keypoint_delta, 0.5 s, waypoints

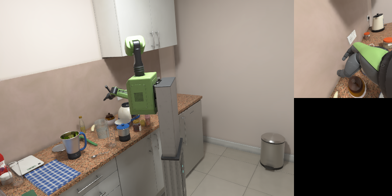R -454 554 1977, -76 58 30, 37 0 93, 25, tips 15 19 124, 15 75 125, 6 44 74, -10 40 66. Base. Camera 1703, -3 29 96, 99 11 0

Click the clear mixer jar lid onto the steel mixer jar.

R500500499502499506499499497t500500500i500500500m500500500r500500500 B499500328
